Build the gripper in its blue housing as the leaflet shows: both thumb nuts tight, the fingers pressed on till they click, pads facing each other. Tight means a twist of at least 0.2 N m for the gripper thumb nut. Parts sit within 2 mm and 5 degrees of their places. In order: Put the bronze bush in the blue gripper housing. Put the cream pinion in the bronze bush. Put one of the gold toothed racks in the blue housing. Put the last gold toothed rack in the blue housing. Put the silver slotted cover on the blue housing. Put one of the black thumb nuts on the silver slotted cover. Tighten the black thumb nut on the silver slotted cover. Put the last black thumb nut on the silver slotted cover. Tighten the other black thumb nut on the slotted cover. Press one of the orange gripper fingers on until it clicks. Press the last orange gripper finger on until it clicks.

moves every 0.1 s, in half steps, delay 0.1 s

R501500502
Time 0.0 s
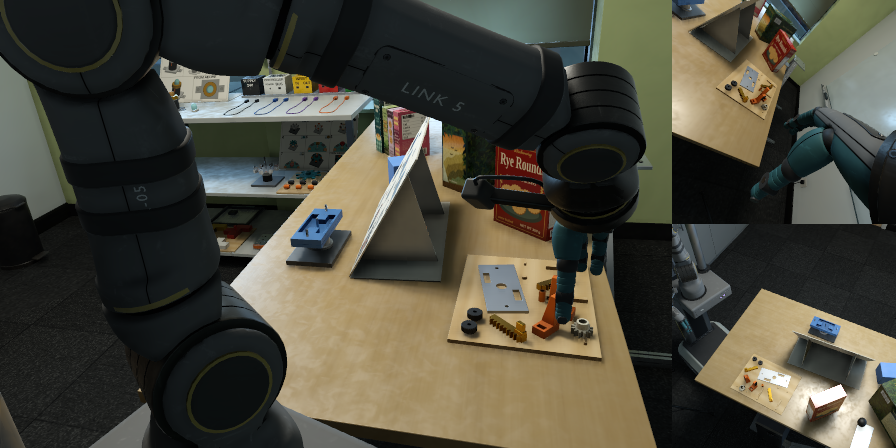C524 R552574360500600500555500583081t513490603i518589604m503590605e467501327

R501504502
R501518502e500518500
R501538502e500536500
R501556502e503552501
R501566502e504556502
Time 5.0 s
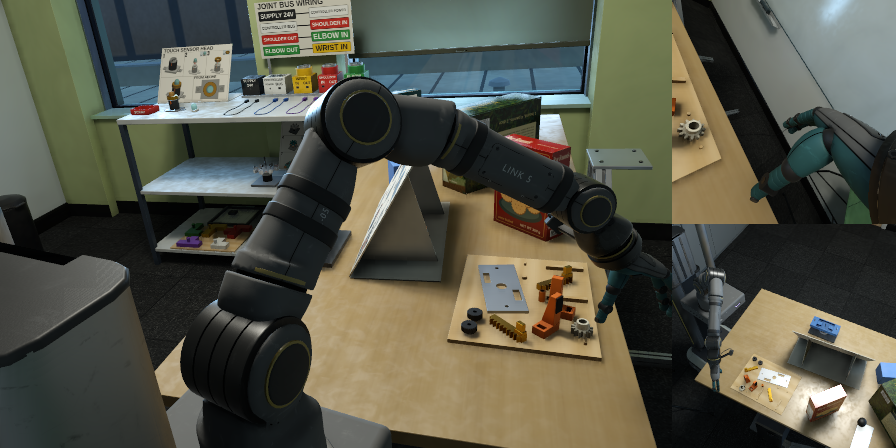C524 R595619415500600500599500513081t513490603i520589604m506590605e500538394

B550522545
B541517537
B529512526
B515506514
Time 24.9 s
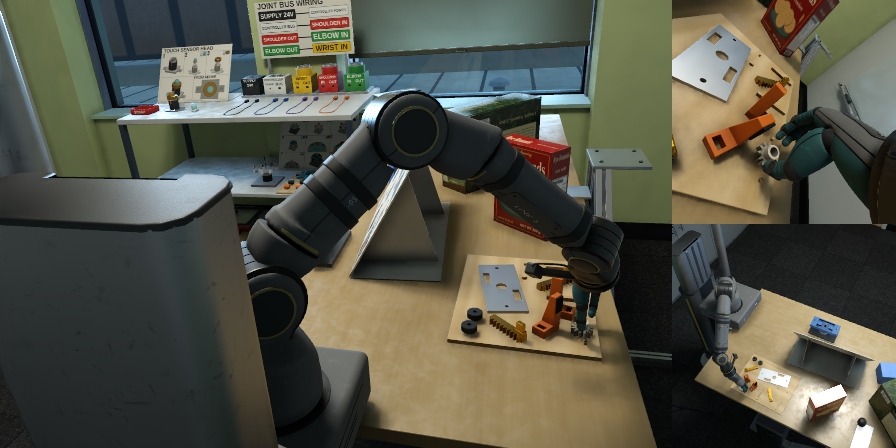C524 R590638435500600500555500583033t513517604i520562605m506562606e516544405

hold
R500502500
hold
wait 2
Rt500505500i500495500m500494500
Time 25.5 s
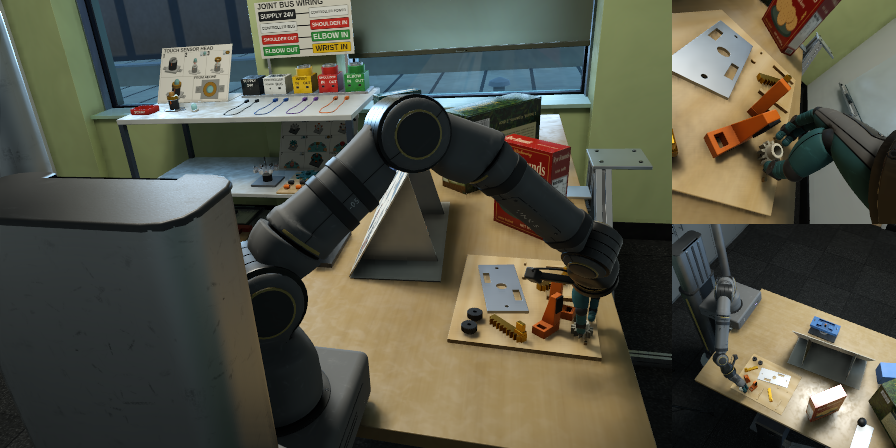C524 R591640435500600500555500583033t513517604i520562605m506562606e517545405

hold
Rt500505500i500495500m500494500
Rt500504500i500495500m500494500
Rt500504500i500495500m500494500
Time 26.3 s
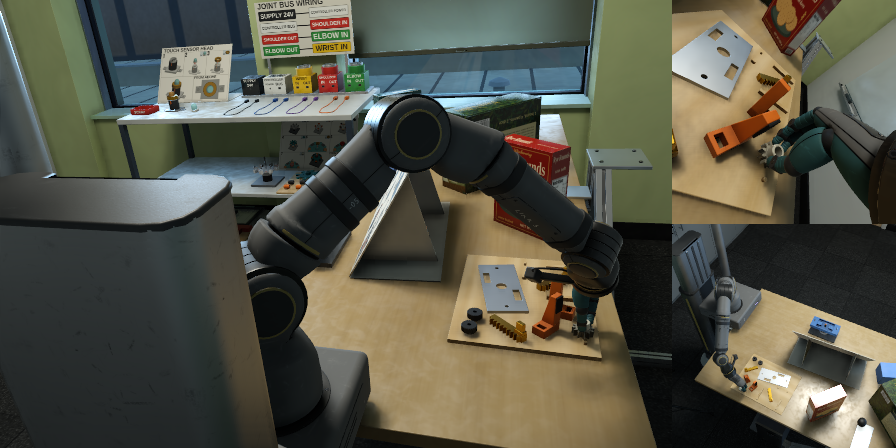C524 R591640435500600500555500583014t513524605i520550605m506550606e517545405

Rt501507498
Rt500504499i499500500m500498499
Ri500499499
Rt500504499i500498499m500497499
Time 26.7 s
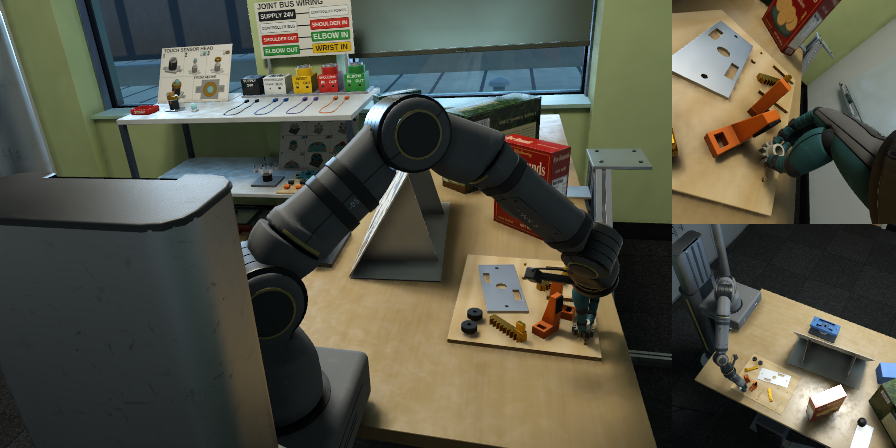C524 R590640435500600500555500583013t513525604i520551605m505550605e517545405

Rt500505499
hold
hold
R498484501
R498464501
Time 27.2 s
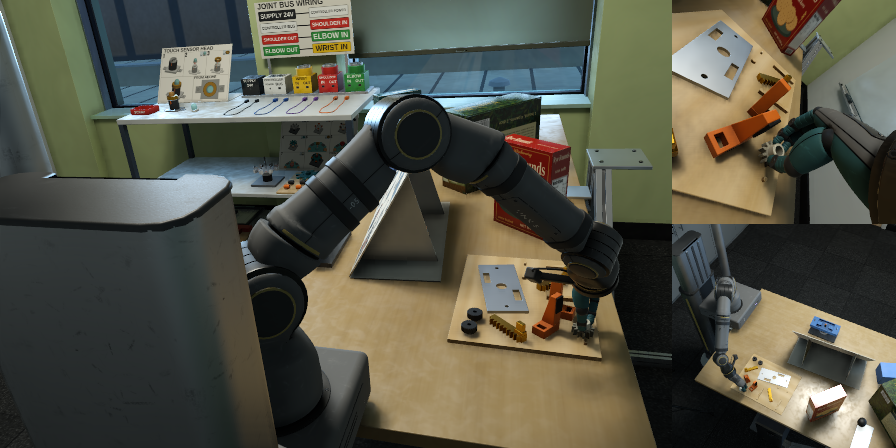C524 R590640435500600500555500583013t513525604i520550605m505550605e517545405

R499428503
R498394504
R487362513
R469344526500498500500
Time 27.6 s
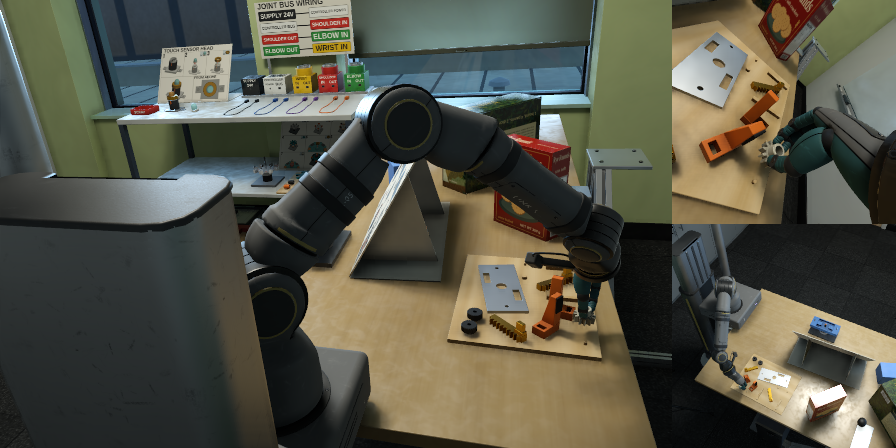C524 R590631435500600500555500583013t513525604i520550605m505550605e513541405

R442346550500494500500t499506499i499497500m500496499
R419356571500492500500t499507498
R402366585498492501500t500508498i499496499m500495498
R396372590498492501500
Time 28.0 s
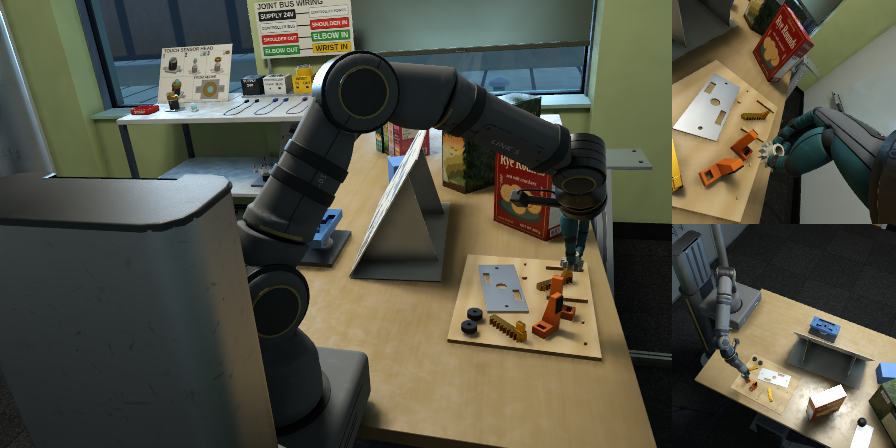C524 R583607441501600500553499585012t512525604i520550605m506550605e501531404

R391376594498490501500
R390382596501490502500i500497499
R387386599501490502500
R385392602501490502500
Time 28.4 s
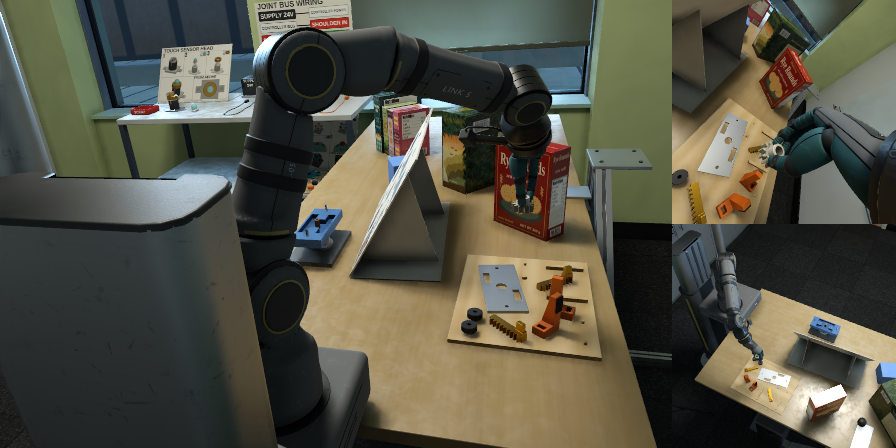C524 R567588455501600500549500587012t512525604i520550605m506550605e486524401

R381396604500490500500
R380404605500490500500
R376418610500488500500
R370436614501488502500
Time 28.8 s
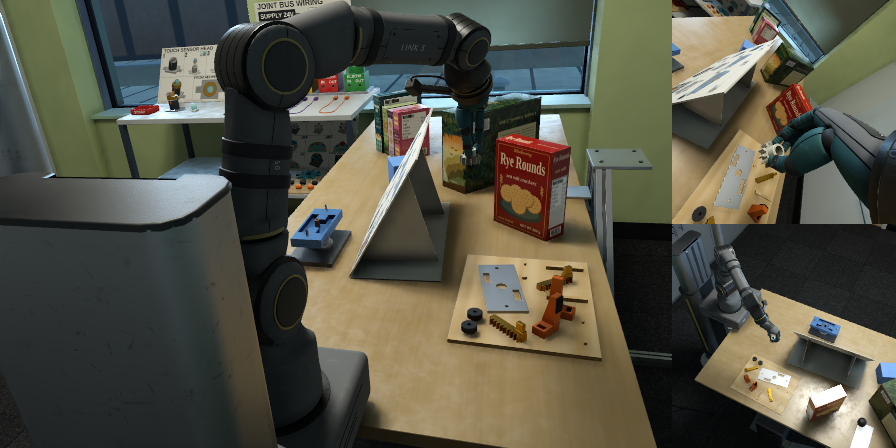C524 R548571472501600500544500590012t512525604i520550605m506550605e478521398

R365464619501488502500
R361490622501488502500
R363520621500488500500
R365544617500488500500
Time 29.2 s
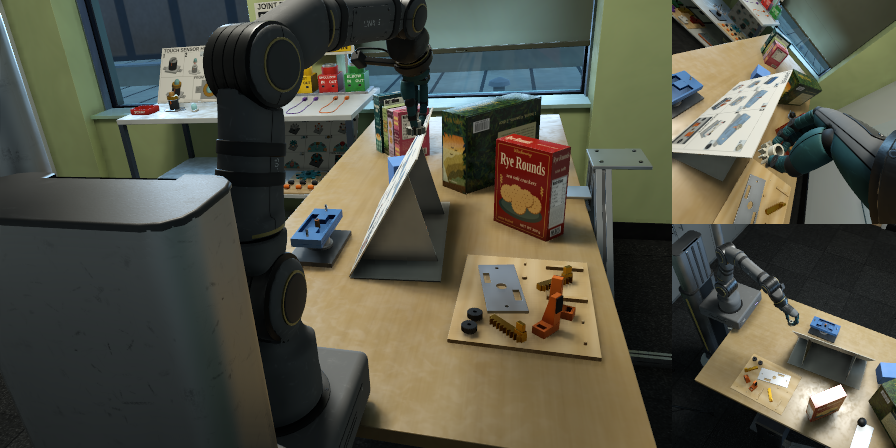C524 R525563492500600500538500593012t512525604i520550605m506550605e475522402

R372568612500488500500
R378588607501488502500
R387610599501490502500e478526570
R396626590501492502500
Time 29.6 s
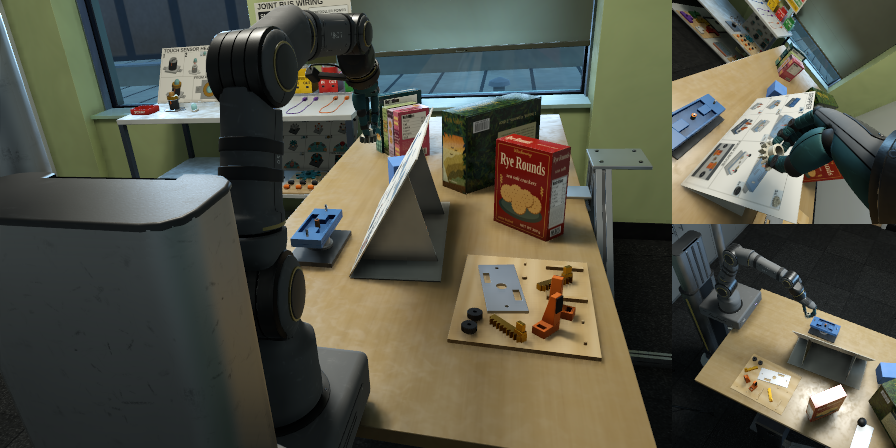C524 R507572508500600499532500595012t512525604i520550605m506550605e474524409

R402636585502492499500
R407640581502492499500
R413638575502492499500
R419634571501492502500
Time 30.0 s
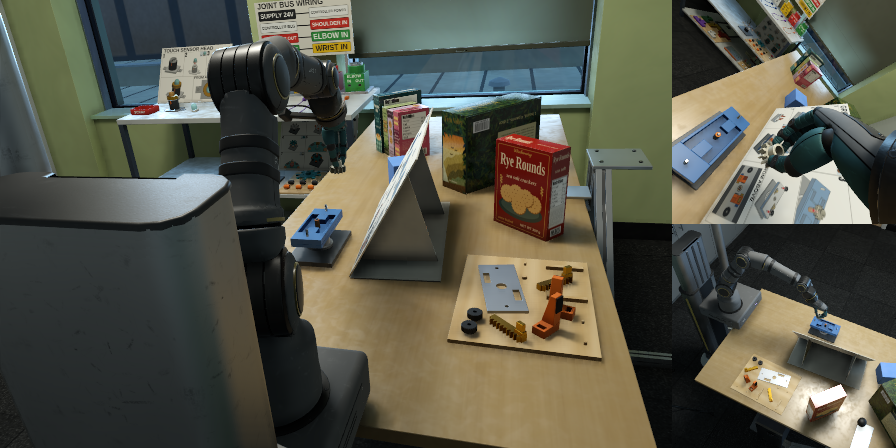C524 R490592523500600500528500596012t512525604i520550605m506550605e470530422

R436620556
R453604541501494502500
R474580523
R489554512
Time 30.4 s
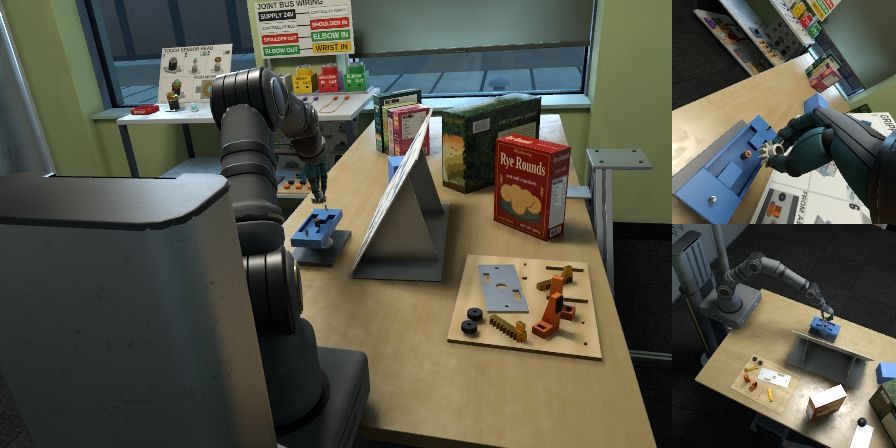C524 R479612533500600499525501597012t512525604i520550605m506550605e466539433

R498530504502500499500t502505499i499498499m499497499
R501514502
hold
Rt500505499m500497499
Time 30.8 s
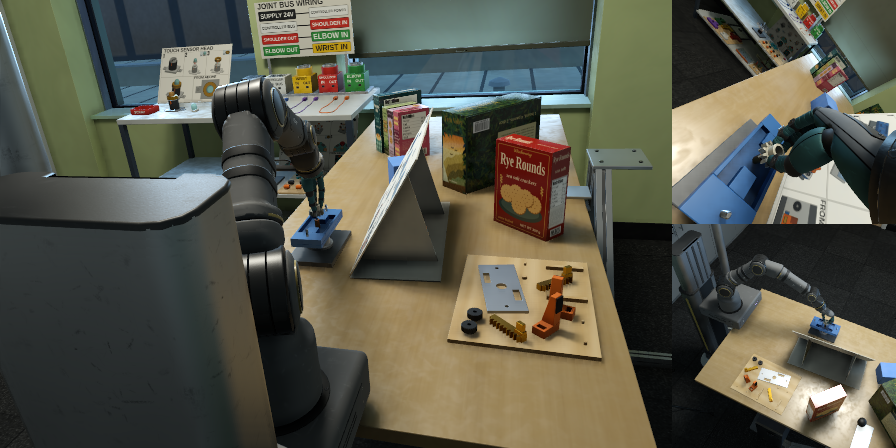C524 R477619534500600500524500597012t513525604i520550605m505550605e465542436

hold
hold
hold
hold
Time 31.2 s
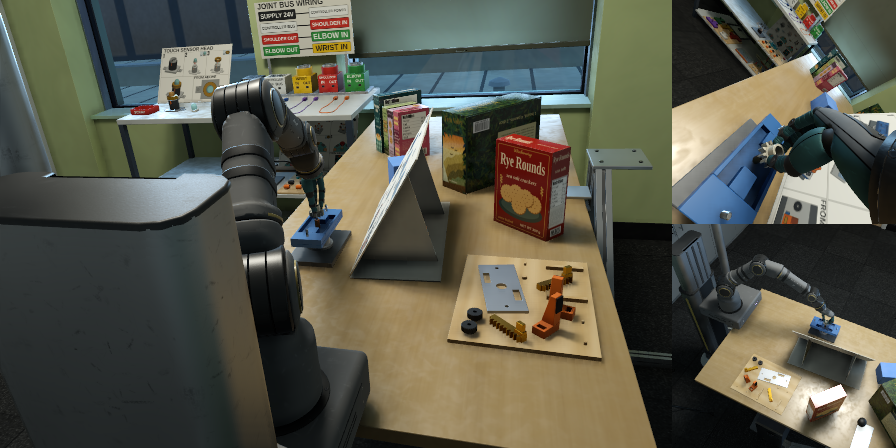C524 R477619534500600500524500597012t513525604i520550605m505549605e465542436

hold
hold
hold
R501498497
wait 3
R503500501
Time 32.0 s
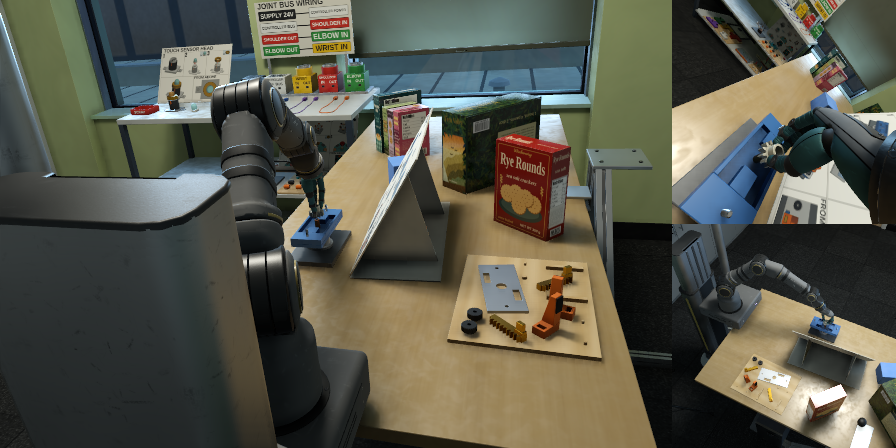C524 R477619534500600500524500597012t513525604i520550605m505549605e465542436

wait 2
R502500499500496500500t499506498m500498499
R500502500500488500500
R500504500500482500500
R500506500500478500500
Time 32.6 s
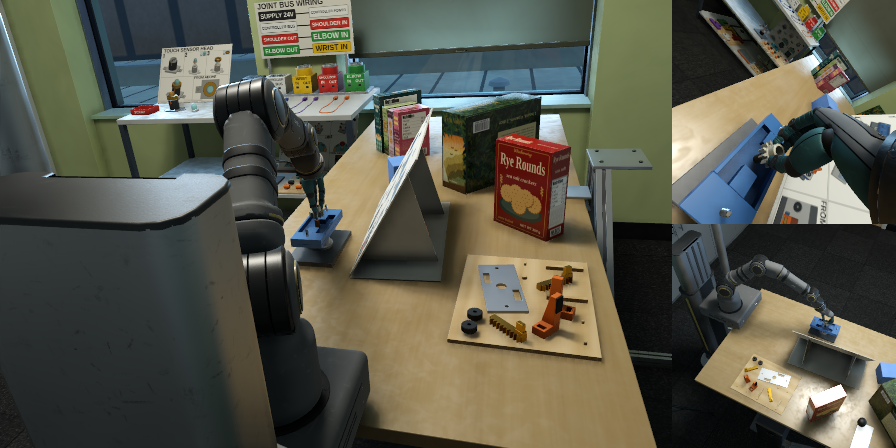C524 R477620534500600500521500598012t512525604i520550605m505550605e466542436

R500506500500476500500
R500506500500476500500
R500506500500480500500
R500506500
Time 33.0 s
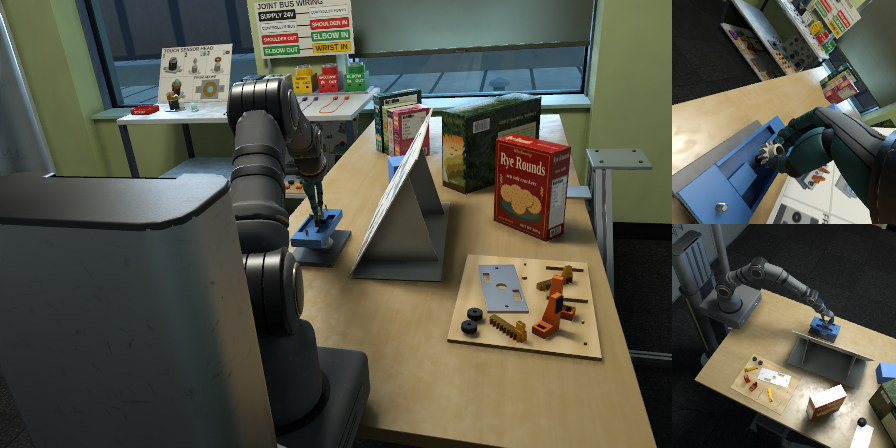C524 R477621534501600500508500600012t512525604i520550605m505550605e471542436

R502506499
R502506499
R502506499
R502506499
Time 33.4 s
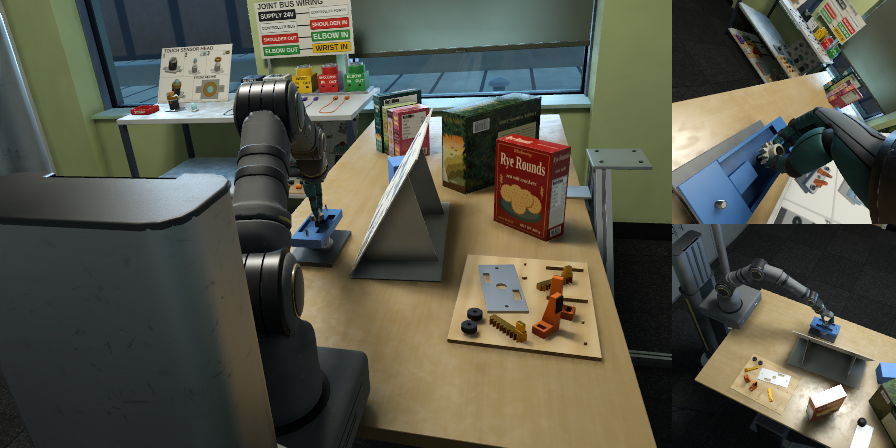C524 R477622534501600500504500600012t512525604i520550605m505550605e473543436

R500506500
R502506499
R501506502
R503508501
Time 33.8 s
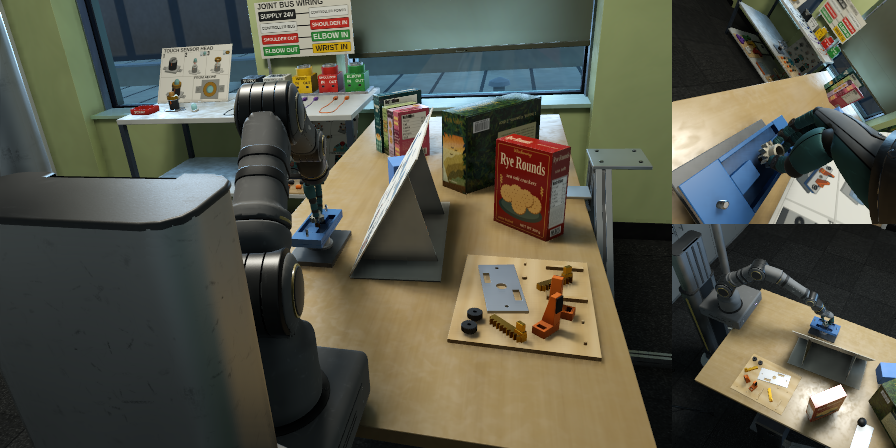C524 R477623534501600500504500600012t512525604i520550605m505550605e473543437

R503510501
R502512499t501505499i500497499m500497499
R502514499500498500500
R500514500
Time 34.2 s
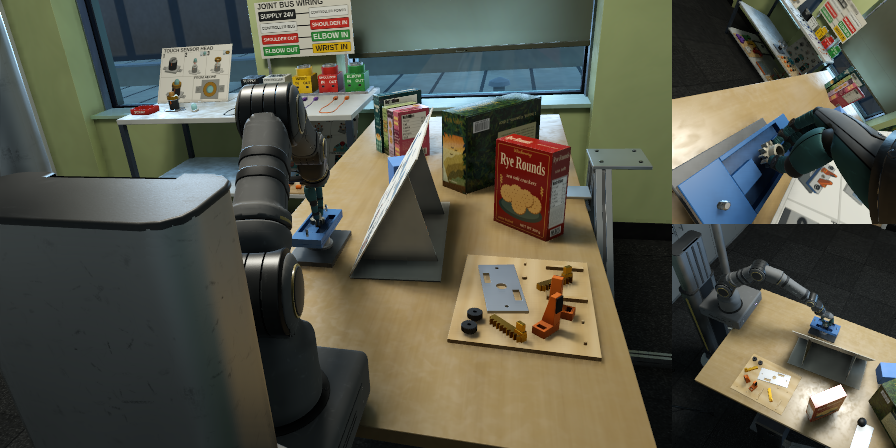C524 R477625534501600500504500600012t512525604i520550605m505550605e473544437

R500514500
R500514500
R502512499
hold
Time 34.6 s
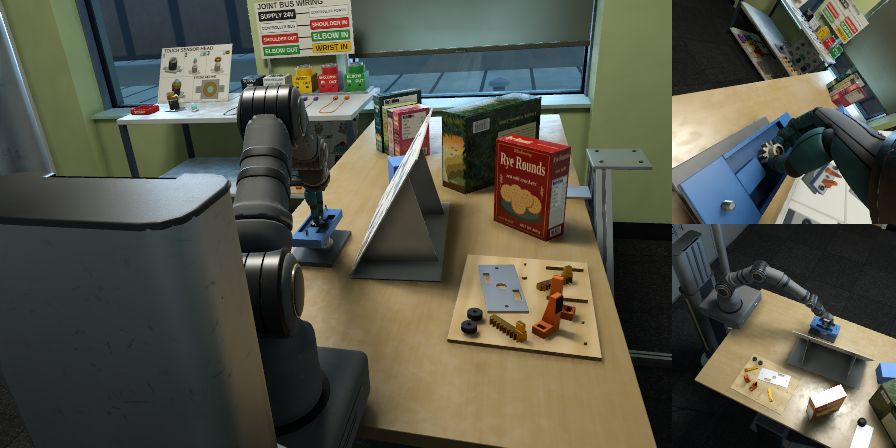C524 R477627534501600500504500600012t512525604i520550605m505550605e473545438

R502502499
hold
Rt500507499i499496499m500497499
Rt501508498m500496499
Rt501506499i499497499m500497499
Rt500502500i500499500m500499500
Rt500499500i500501500m500501500
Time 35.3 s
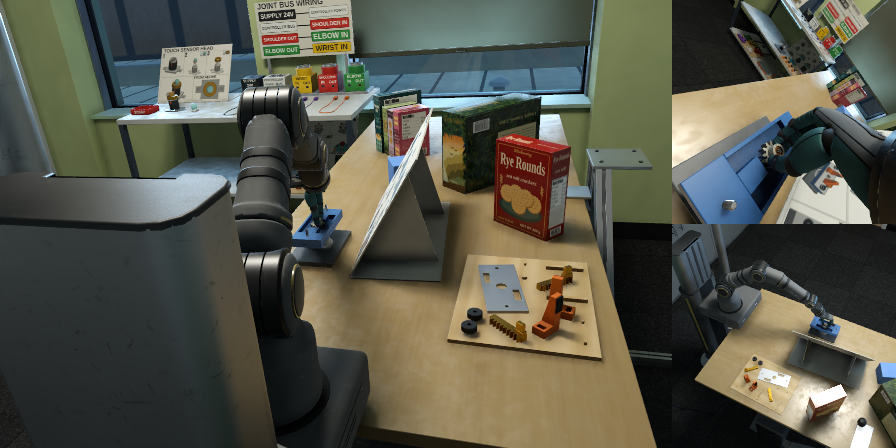C524 R477627534501600500504500600014t512524605i520550605m505550605e473545438

Rt500499500i500502500m500502500
Rt500498500i500502500m500503500
Rt500497500i500503500m500503500
Rt500496499i500504500m500505500
Rt500498499i500505500
Rm500504500
Rt500501500i501504500m500503501
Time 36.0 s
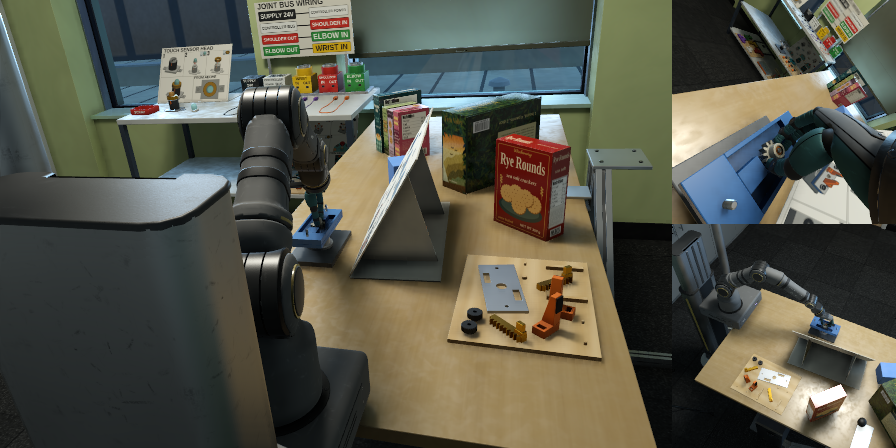C524 R477628534501600500504500600021t512521604i520554604m505554605e473545438

Rm500500501
Rm500501500
Ri500500501m500502500
Ri499499501
hold
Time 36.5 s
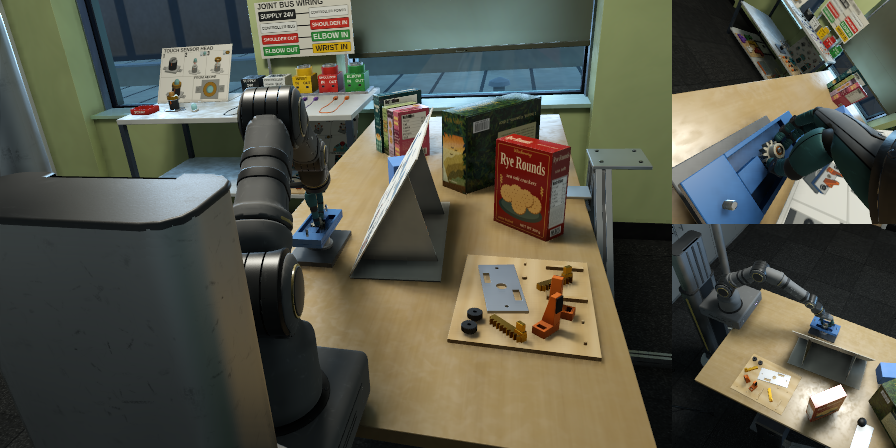C524 R477628534501600500504500600023t512521604i521558605m505557605e473545438

hold
R500484500
R500470500
R500456500
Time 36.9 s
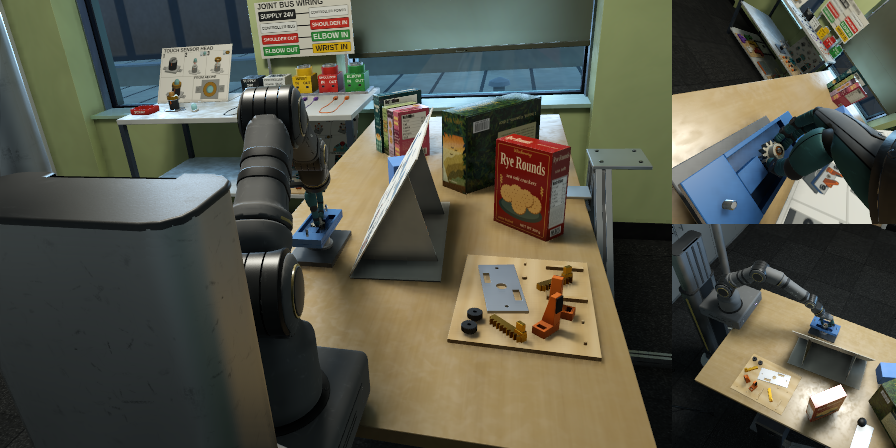C524 R477627534501600500504500600023t512521604i520557605m505558605e473545438

R502454499
R502466499i500501500
hold
R502492499
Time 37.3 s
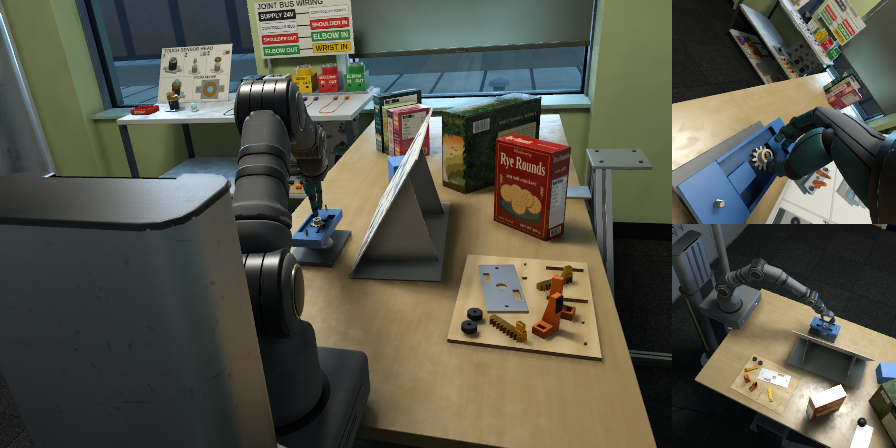C524 R477620534501600500504500600023t512521604i520557605m505558605e473542436

hold
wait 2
Rt500499501i500502501m500499500
Rt500492502i499510502m500494497
Rt500481502i497520501m499482481
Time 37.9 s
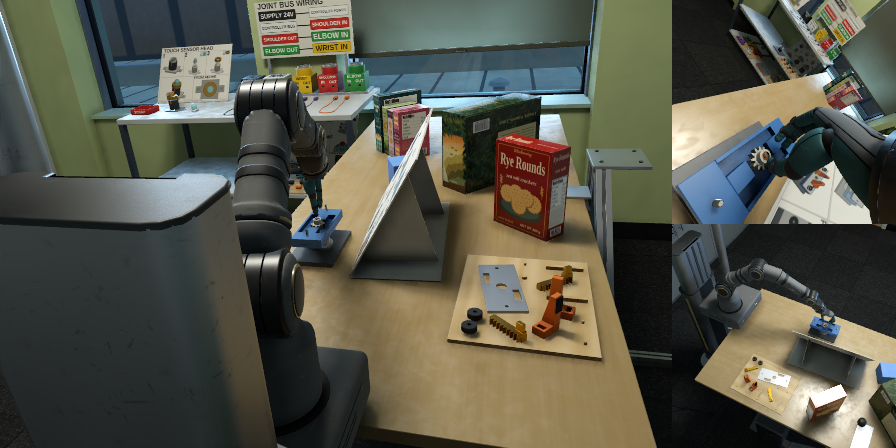C524 R477620534501600500504500600024t512521604i520558606m505558605e473542436

Rt501474499i495526498m499482468
Rt501476497i495522496m500489466
Ri496512497m501496477
Rm501498491
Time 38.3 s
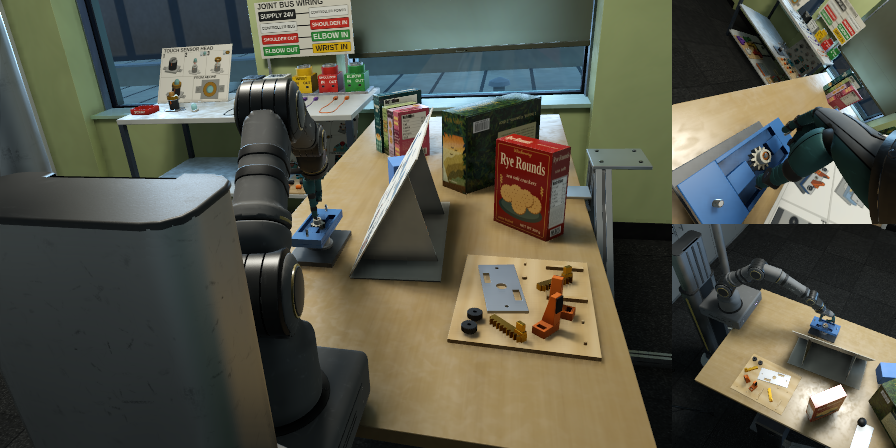C524 R477620534501600500504500600051t513497605i516584605m504538574e473542436

Rm501499495
hold
R504496500500502500500t500509501i499491501m500500498
R511486498500504500500t500515501i499485501
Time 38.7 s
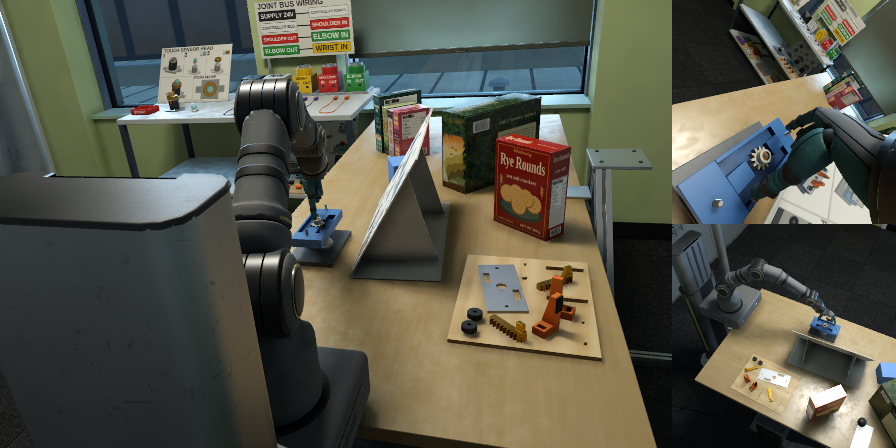C524 R477620534501600500504500600060t513490603i513589604m505537563e473542436

R524466497500506500500t500516501i500485501
R543440494500510500500t500513500i500487500
R565412490500516500500t500514500i500487500
R585386485500520500500t500513500i500488500
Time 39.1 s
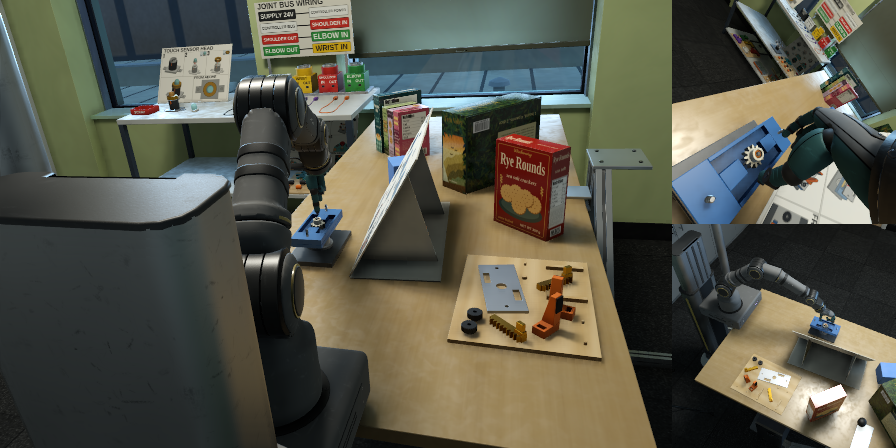C524 R480616534501600500506500600035t513506604i513572605m505537563e473541435

R598368484500524500500t500504500i500498500
R604358482500526500500t500498500i500499500
R607356483500528500500t500501500i500497500
R609360479500528500500t500503500
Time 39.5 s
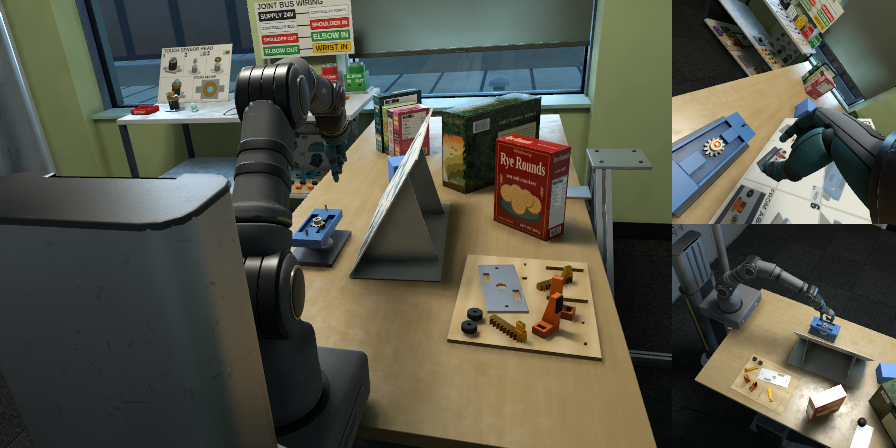C524 R494597532501600500518500598023t513515604i513564605m505537562e476536430

R618368474500530500500t500505500
R630386464500532500500t500503500i500497500
R642406456500536500500t500501500i500499500
R653426447500540500500t500502500i500498500
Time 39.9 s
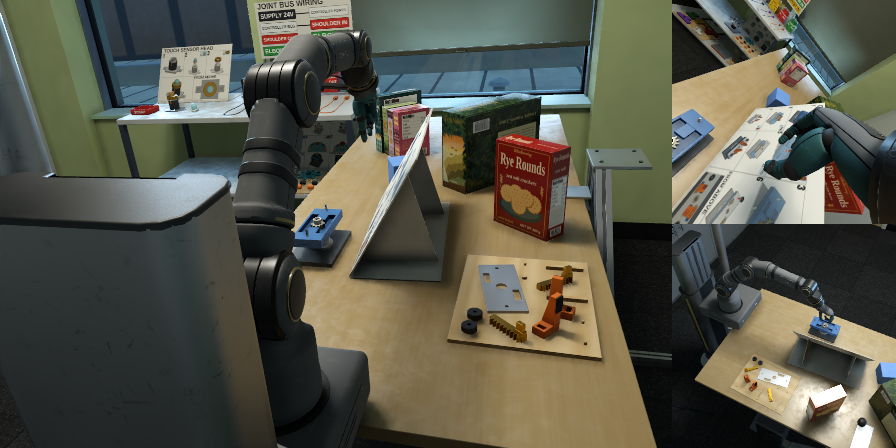C524 R512576528501600500534500594017t513518605i513559605m505537562e480536428

R657446442500542500500t500501500i500501500
R660474436500542500500
R657506431500542500500i500501500
R649542426500540500500
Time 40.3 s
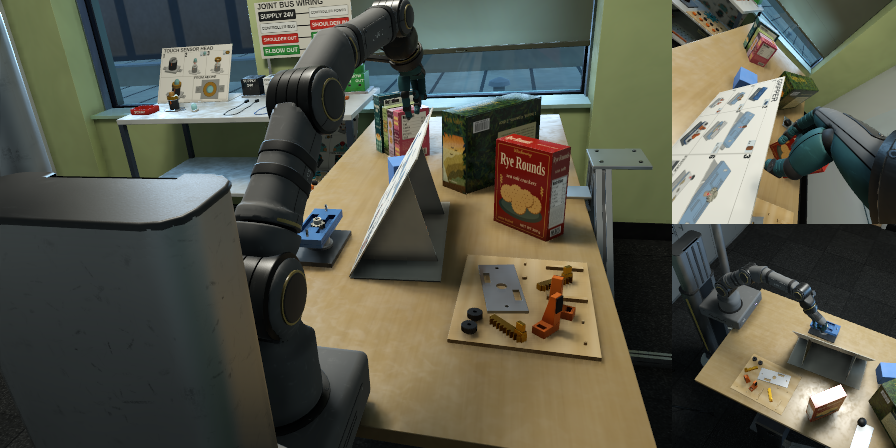C524 R536566519500600500554500584016t513519605i513559605m505537562e488539429

R641572424500538500500
R631592423500536500500
R625604425500536500500
R618612424499534498500
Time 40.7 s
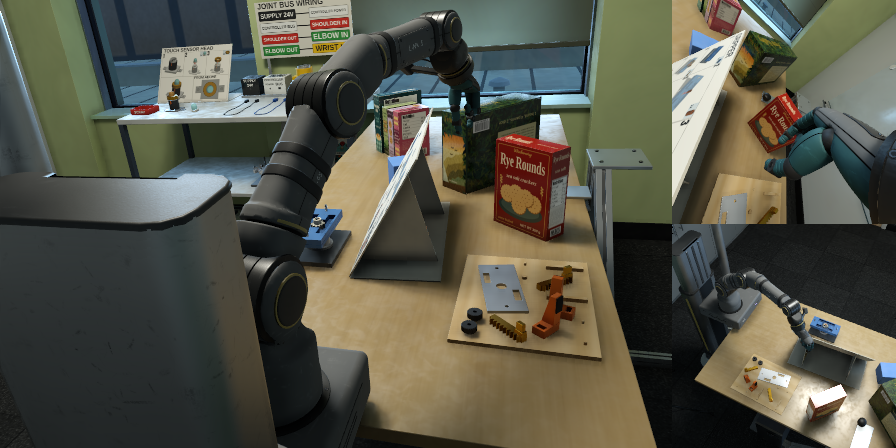C524 R559575507500600500570500571016t513519605i513559605m505537562e494540426

R611618424499532498500
R604622421499532498500
R599626420500530500500
R594628420500530500500
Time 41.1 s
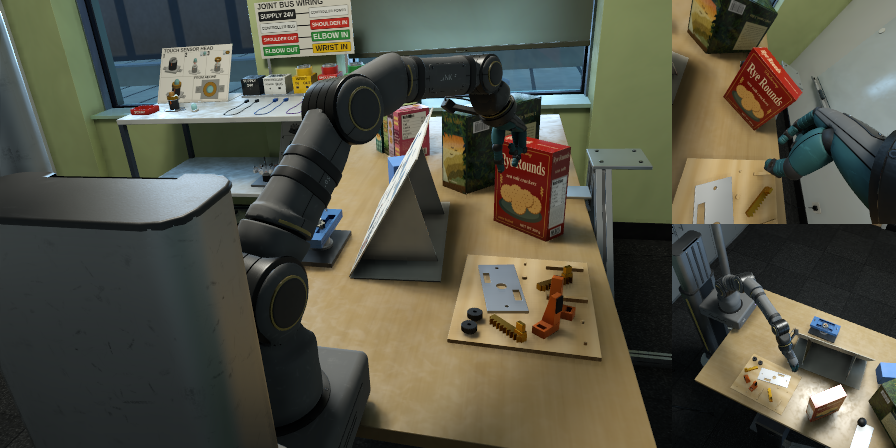C524 R577593495500600500582500557016t513519605i513559605m505537562e499542426

R591628420500528500500
R585624424500528500500
R574616433500524500500
R557604448501520497500
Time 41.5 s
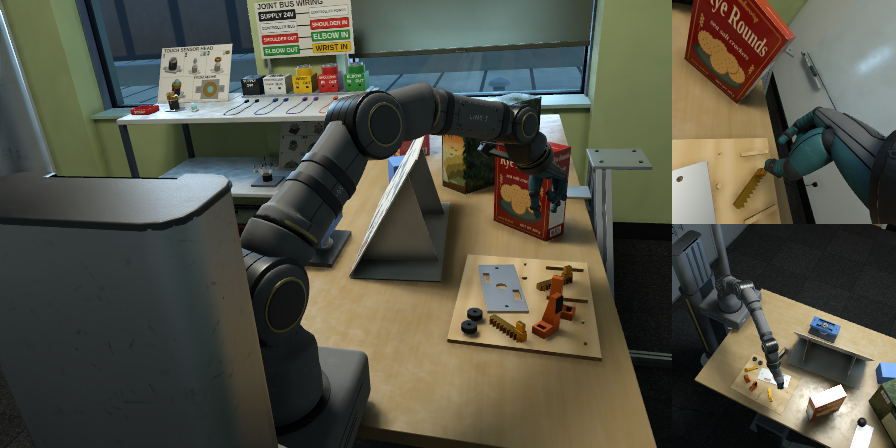C524 R592613483499600500590501543016t513519605i513559605m505537562e506549426

R540586466
R522564479499508498500
R509542492
R502524496500502500500
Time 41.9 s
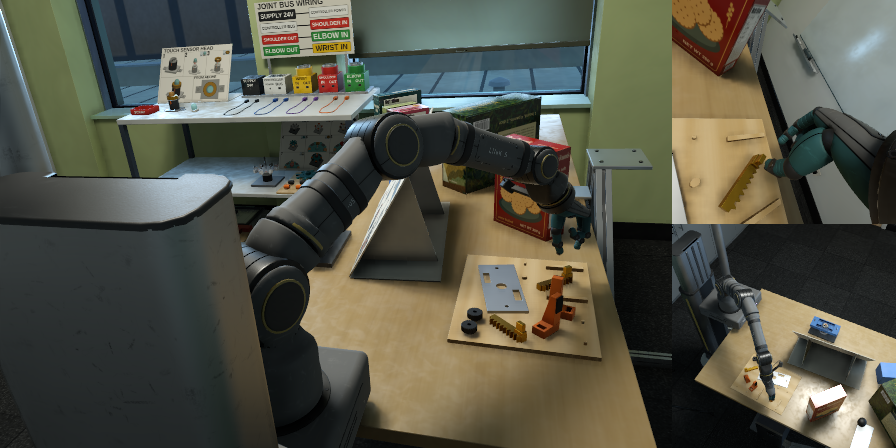C524 R599628476500600500594500535016t513519605i513559605m505537562e511556427

R500510500
hold
hold
hold
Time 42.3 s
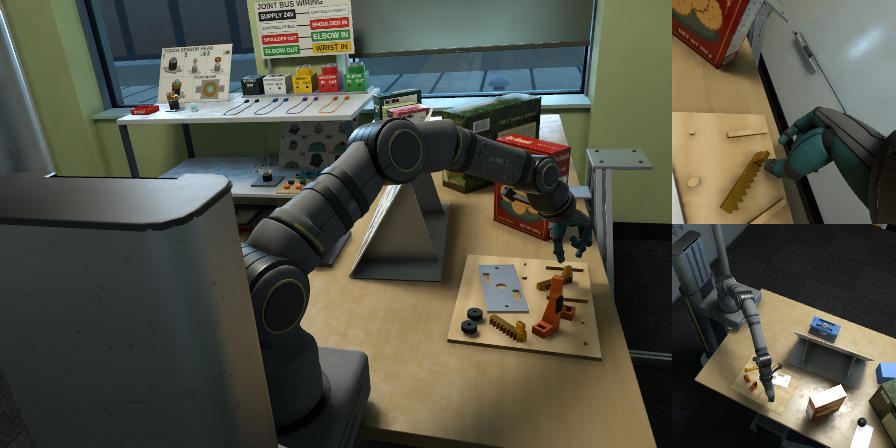C524 R600631476500600500594500535016t513519605i513559605m505537562e512558427

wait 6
R498508501
R497516499500498500500
R497528499
R499534498
R500532500
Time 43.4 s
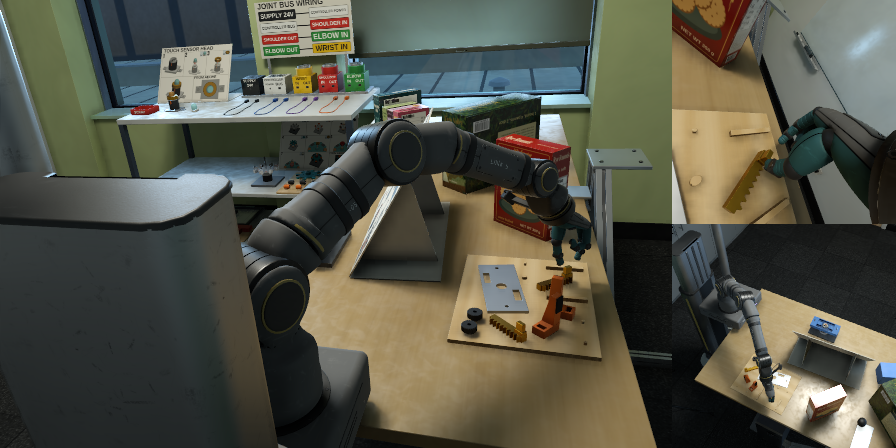C524 R599633476500600500594500535016t513519605i513559605m505537562e512558427

R500524500
R500514500
hold
hold
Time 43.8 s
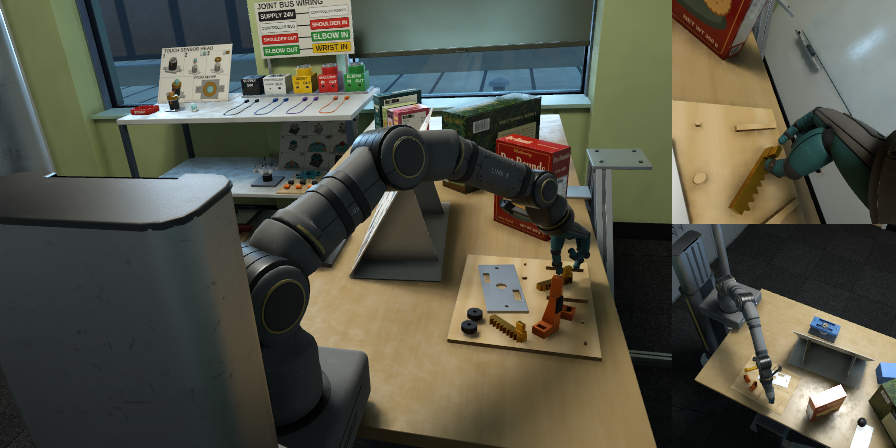C524 R599638476500600500594500535016t513519605i513559605m505537562e513561428

hold
R500500500t500503500i500497500
Rt500505500i500495500
Ri500495500
Rt500505500i500495500
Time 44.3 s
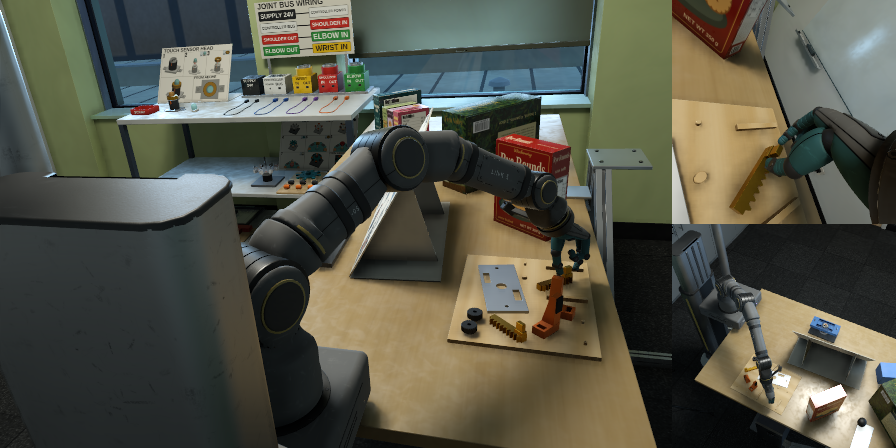C524 R599638475500600500594500535013t513522605i513557605m505537562e513561428

Rt499504500i500495500
Rt499504500i500495500
Rt499505500i500494500
Rt500499500i501494500
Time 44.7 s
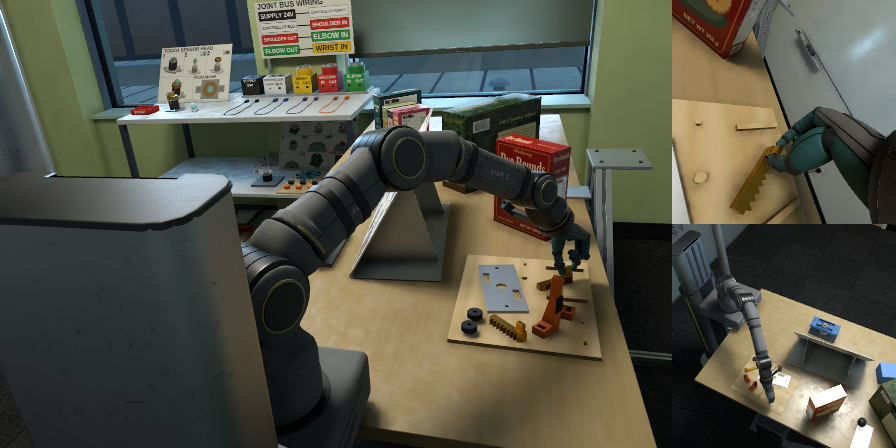C524 R599638475500600500594500535005t513526605i513551606m505537562e513561428

Rt501504499i501496499
Rt501508497i501492496m500500498
Rt501512496i501492496m500500497
hold
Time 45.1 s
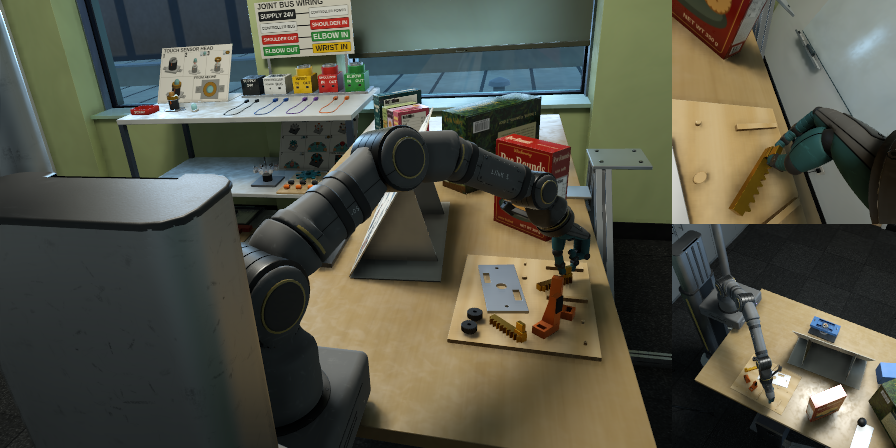C524 R599638475500600500594500535004t513526605i513549606m505537562e513561428

Ri502490497m500500497
hold
Rm500500497
hold
hold
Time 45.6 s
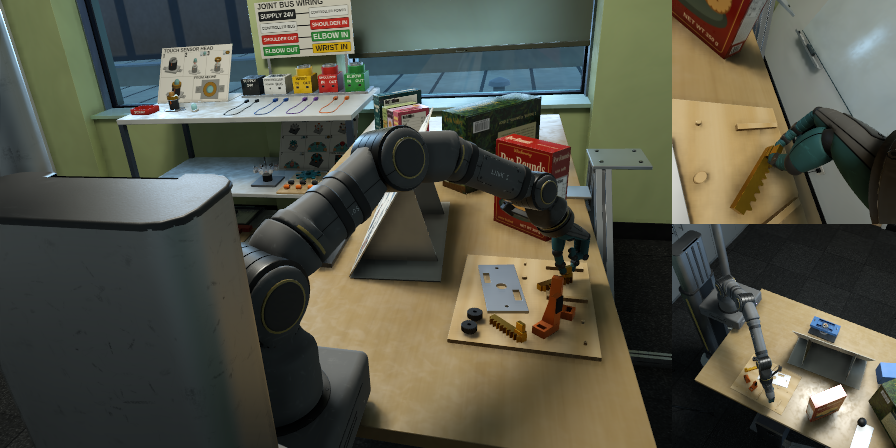C524 R599638475500600500594500535003t513528604i514549606m505537558e513561428

R500484500m500500498
R498466501
R490430506500498500500
R477400512500494500500m500500498
